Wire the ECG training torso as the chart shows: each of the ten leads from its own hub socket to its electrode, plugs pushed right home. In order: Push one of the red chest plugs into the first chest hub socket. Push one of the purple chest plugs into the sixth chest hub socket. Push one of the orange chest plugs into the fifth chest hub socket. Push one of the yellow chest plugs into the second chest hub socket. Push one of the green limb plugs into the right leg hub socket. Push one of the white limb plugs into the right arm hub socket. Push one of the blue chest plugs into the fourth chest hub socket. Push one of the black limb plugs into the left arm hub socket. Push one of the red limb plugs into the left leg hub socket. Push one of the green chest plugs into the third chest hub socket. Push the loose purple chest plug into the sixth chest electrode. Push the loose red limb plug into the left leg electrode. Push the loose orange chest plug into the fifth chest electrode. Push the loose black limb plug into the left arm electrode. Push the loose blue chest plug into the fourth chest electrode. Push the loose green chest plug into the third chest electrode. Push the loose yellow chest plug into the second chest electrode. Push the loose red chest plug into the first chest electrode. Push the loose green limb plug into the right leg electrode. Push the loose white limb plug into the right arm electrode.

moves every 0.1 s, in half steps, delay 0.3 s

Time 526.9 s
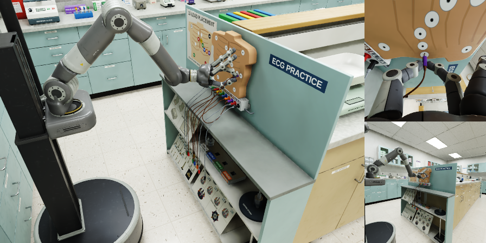C534 R555636551600503497503402482004t500484675i530624657m500511677r470626656e435557518

hold
hold
R502500504
R499500503
R496500500
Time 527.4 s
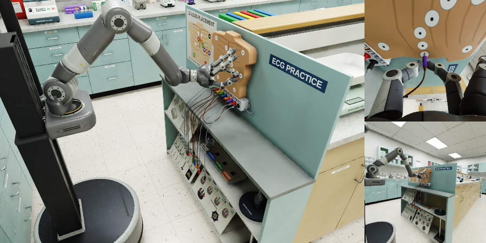C534 R555636551600503498503402482004t500484675i530624657m500511677r470626656e435557518

R495498498500506500500
R497498499500512500500
R499498503499516503500
R498500501500518504500
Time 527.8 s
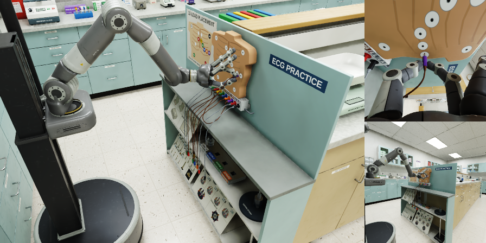C534 R554636551600503497503402482004t500484675i530624657m500511677r470626656e434557519

R496500502499516503500
R496500502499516503500
R502500504499512503500
R507500505
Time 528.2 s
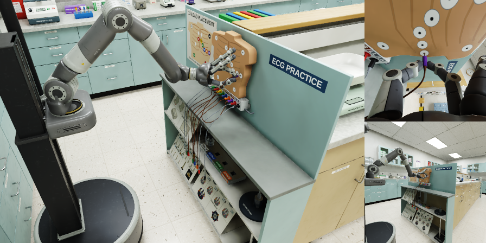C534 R554636551599505486503402482004t500484675i530624657m500511677r470626656e434557523

R509500504
R509500504
R506498503
hold
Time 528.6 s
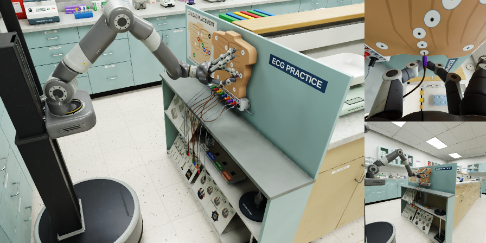C534 R555636552598506479503402482004t500484675i530624657m500511677r470626656e435559525

R503500501
hold
hold
R504500503
